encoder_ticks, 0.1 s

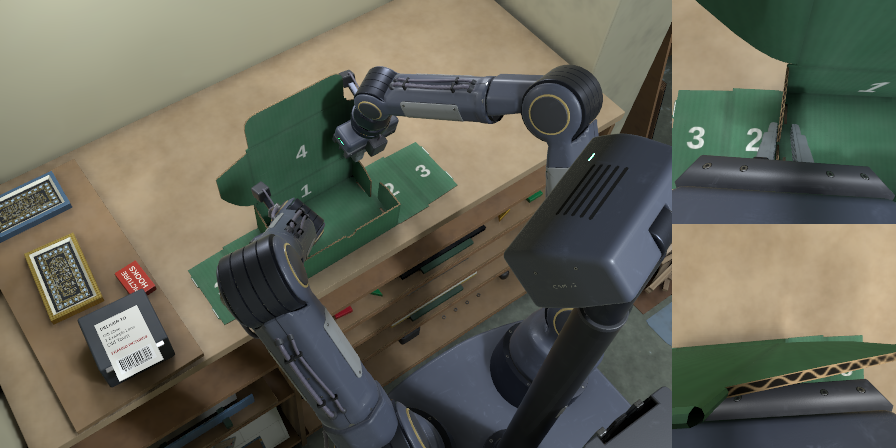R joints -17 37 1 84 -29 53 30, 567 -106 87, 25 1 -97, 2 -100 0, 0. L joints -12 34 5 111 -66 29 67, 514 116 18, 45 -1 -89, -2 -100 0, 19. Torso joints 425. Base. Camera -183 433 1239, 46 -30 -83, -55 -83 -1
1858,2475,2055,3003,1717,2656,2391,0,1914,2429,2104,3309,1295,2381,2811,19,425,0,0,2048

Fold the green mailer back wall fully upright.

1860,2481,2055,2999,1720,2660,2390,0,1909,2445,2084,3316,1266,2364,2841,16,424,0,0,2048
